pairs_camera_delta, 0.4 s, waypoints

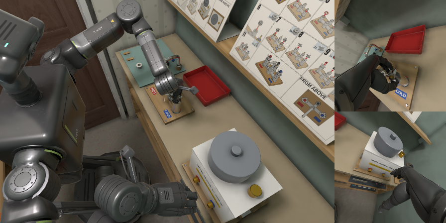R 9 247 556, 2 57 82, 99 -15 8, 96, tips 15 -12 123, 21 106 124, 4 106 125, -13 107 122, -28 104 102. L 44 -69 914, 2 57 82, -29 79 -54, 38, tips 15 -20 124, 24 -73 126, 6 -73 125, -10 -40 64, -21 -39 59. Base. Camera 834, -2 -57 -82

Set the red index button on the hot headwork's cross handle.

R: position x=+0 y=+0 z=+0 thumb thumb_x=+0 thumb_y=+0 thumb_z=+0 | L: position x=-2 y=-19 z=-17 grip=-7 thumb thumb_x=+0 thumb_y=-5 thumb_z=+0 index index_x=+0 index_y=+5 index_z=+0 middle middle_x=+1 middle_y=+5 middle_z=+0 ring ring_x=+0 ring_y=+0 ring_z=+2 little little_x=+0 little_y=+0 little_z=+0 | base forward=+0 left=+0 turn_left=+0.0
